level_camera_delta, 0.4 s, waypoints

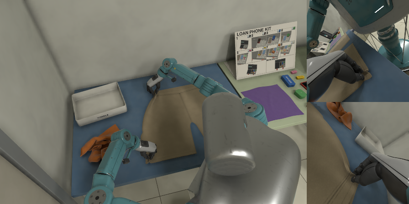R -49 964 935, -1 100 0, -97 -1 -22, 1, tips 15 36 125, 22 51 126, 5 52 126. L -72 964 498, 0 100 1, -97 0 -23, 0, tips 15 -37 125, 21 -51 126, 5 -50 126. Base. Camera 1781, -4 75 66, 100 6 0

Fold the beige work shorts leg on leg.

R503490501500500500499t506541477i496472484m500486491 L504483500499500500500t506459478i497527486m500513492 B500500500
